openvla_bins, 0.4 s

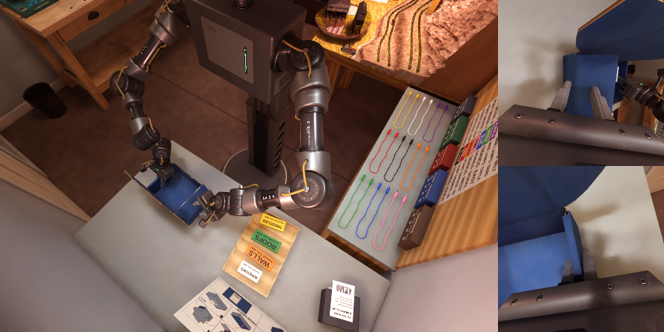R -406 81 1182, -23 73 65, -78 -54 32, 9. L -200 170 1025, -61 22 76, -52 -84 -18, 38. Base. Camera 1088, -3 -48 -88

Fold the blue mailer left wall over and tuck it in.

128 128 128 128 128 128 15 120 124 133 123 129 125 125 128 128 128
